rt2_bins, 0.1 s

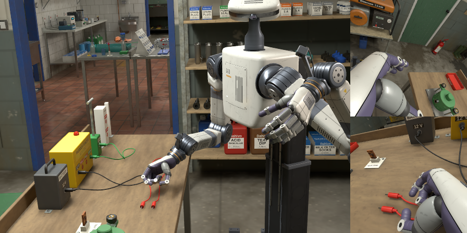R 456 -32 49, 39 69 -62, 87 -49 0, 13, tips 17 27 106, 17 67 108, 7 43 74, -10 40 66, -21 39 60. L 326 492 426, 73 -44 -52, -46 -88 11, 96, tips 15 12 123, 21 -106 124, 4 -106 125, -13 -107 122, -28 -104 102. Base. Camera 949 1422 782, -36 -89 -29, -92 38 -4

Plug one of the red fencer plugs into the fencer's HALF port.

0 130 131 127 123 128 128 219 128 128 128 128 128 128 128 128 128 128 128 128 128 128 128 128 128 128 128 128 128 0 128 128 128 128 128 128 128 128 128 128 128 128 128 128 128 128 128 128
